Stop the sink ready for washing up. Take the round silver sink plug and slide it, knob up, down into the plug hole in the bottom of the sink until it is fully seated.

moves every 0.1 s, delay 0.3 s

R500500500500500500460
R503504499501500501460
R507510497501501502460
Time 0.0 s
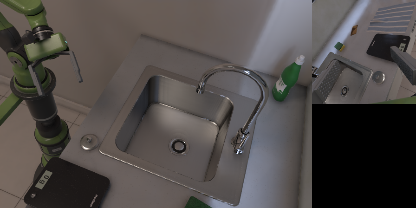C552 R447662388539549422408526470104

R511519496502502503460
R514526495504502504460
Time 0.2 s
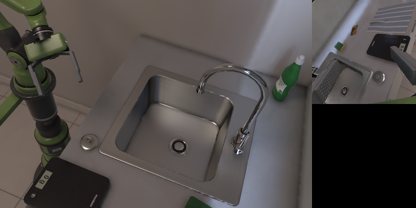C552 R447662388539549422408526470104

R518535496506503506464
R519542496507504507500
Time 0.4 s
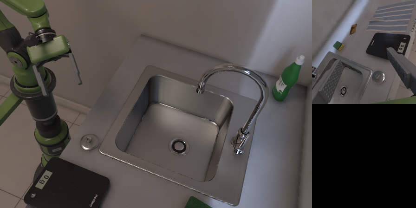C552 R449664387538551422407524471082

R518549499508505509500
R515551502508505510500
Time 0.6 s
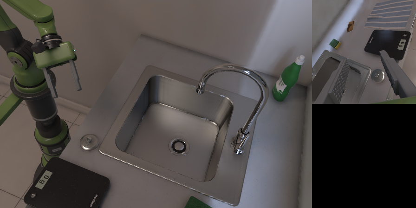C552 R452670387535554424406522473054

R512552505508505510500
R508551508508505509500
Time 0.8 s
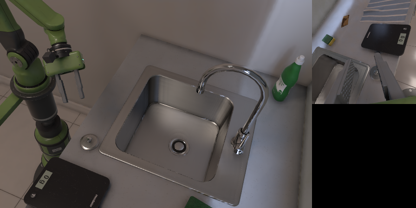C552 R457682386527561426404516479039

R505546509508504508500
R503541510507503506500
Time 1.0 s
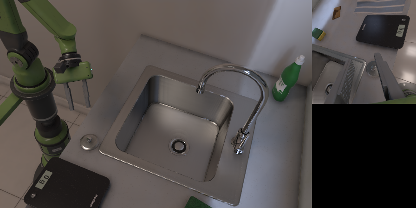C552 R459693387519567428402510483039

R501533509505502505500
R500526508503502504500
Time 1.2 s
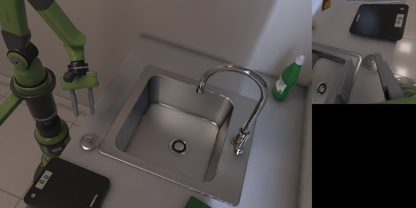C552 R461703389513571431401505487039

R500517506502501502500
hold
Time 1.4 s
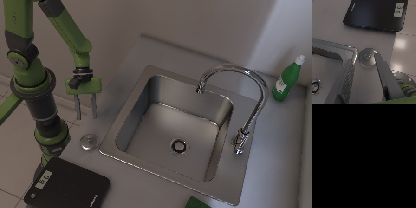C552 R461708390510574433401503488039

hold
hold
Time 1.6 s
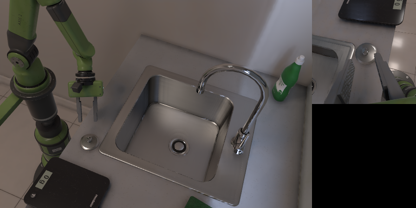C552 R461713392507575434401500489039

R500501498
R500505493
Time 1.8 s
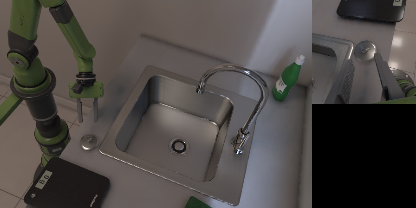C552 R461714392507575435401500489039

R501511486
R501517480
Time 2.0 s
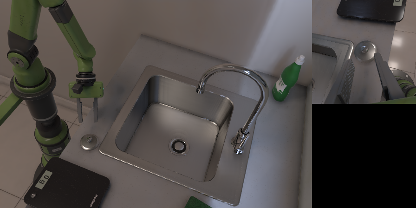C552 R461714392507575435401500489039

R502520476
R501521479
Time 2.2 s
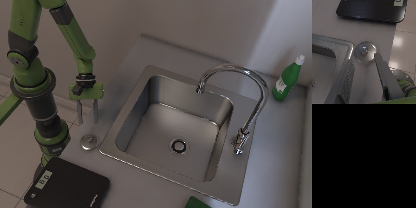C552 R461716390507576435401500489039

R501520484
R501517490
